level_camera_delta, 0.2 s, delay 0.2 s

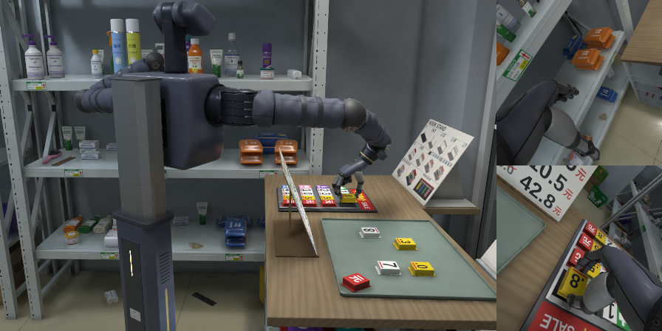R 363 515 1514, 0 100 0, -100 0 3, 42, tips 14 19 124, 24 76 125, 6 76 125, -10 43 56, -22 42 51. L -288 242 1819, 0 100 0, -58 0 -81, 96, tips 15 12 123, 21 -106 124, 4 -106 125, -12 -107 122, -28 -104 102. Base. Camera 571, 0 26 97, 100 0 0

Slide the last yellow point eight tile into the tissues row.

R499511499499501495485t502529492i498484496m499484495r500500500l501499501 L500500500 B500500500
